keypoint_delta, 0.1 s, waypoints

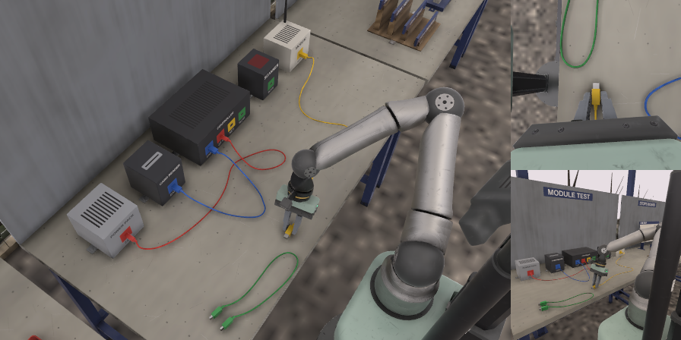R 107 1195 710, -14 95 -29, -90 1 44, 19. Camera 1217, 0 79 61, 100 -1 0

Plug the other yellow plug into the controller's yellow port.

R499501501496499502507499496
